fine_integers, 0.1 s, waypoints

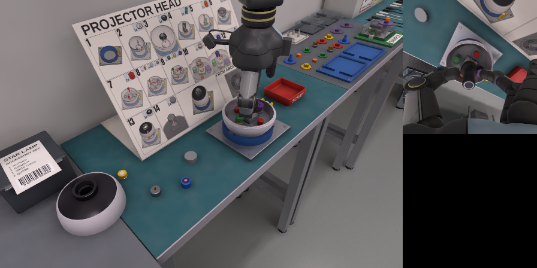R 554 -382 85, 0 0 -100, 37 -93 0, 40, tips 0 -33 158, 30 124 157, 0 30 160, -30 124 157. Camera 313 72 439, 49 -57 -66, -78 -62 -4
55360,-38243,8500,30826,5955,-14,3958,0,-3257,15791,3034,12439,15703,0,3031,15990,-3034,12437,15705

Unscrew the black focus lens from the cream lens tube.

55311,-38275,8522,31362,-1542,-22,4102,0,-3292,15714,3034,12386,15749,0,2963,15975,-3034,12385,15750
